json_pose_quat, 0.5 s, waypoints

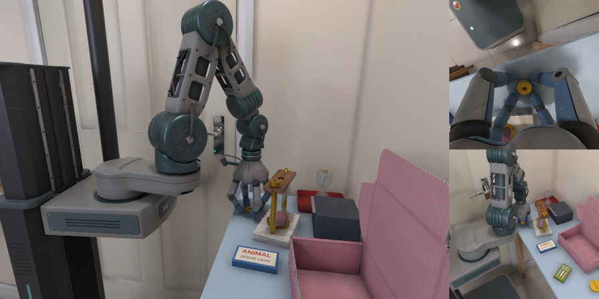R 404 115 20, 0 0 -100, 95 32 0, 42, tips 0 -31 158, 30 0 157, 0 30 158, -31 0 157. Base. Camera 388 -638 406, -8 96 -26, 100 8 0
{"arm": {"position": [0.404, 0.115, 0.020], "rotation": [0.000, 0.583, 0.813, 0.000], "gripper": 0.042, "thumb": [0.000, -0.031, 0.158], "index": [0.030, 0.000, 0.157], "middle": [0.000, 0.030, 0.158], "ring": [-0.031, 0.000, 0.157]}, "base": [0.000, 0.000, 0.000]}

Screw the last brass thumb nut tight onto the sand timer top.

{"arm": {"rotation": [0.000, 0.586, 0.810, 0.001], "gripper": 0.023, "thumb": [0.000, -0.021, 0.158], "index": [0.023, 0.000, 0.157], "middle": [0.000, 0.020, 0.158], "ring": [-0.022, 0.000, 0.158]}}
